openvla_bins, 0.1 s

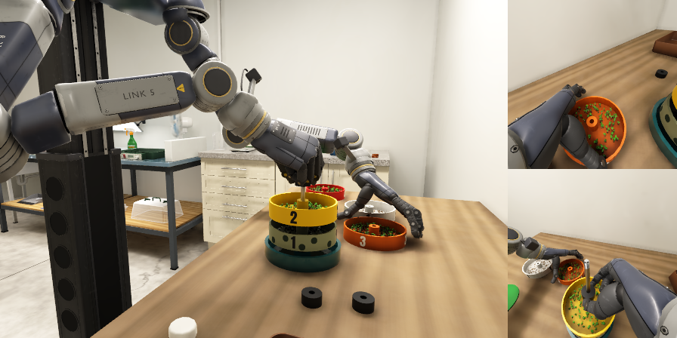R 92 17 579, 23 71 66, 92 5 -38, 13, tips 15 26 124, 15 65 125, 7 44 70, -10 40 62, -21 39 56. L 265 135 680, -30 93 -21, -76 -10 65, 96, tips 15 37 106, 21 -130 107, 4 -131 108, -13 -131 104, -31 -125 83. Base. Camera 268, -1 -99 -16

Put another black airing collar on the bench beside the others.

128 113 125 128 128 128 1 128 126 129 128 130 129 128 128 127 128 128 127 128 128 128 128 128 128 128 128 128 255 128 128 128 128 128 128 128 128 128 128 128 128 128 128 128 128 128 128
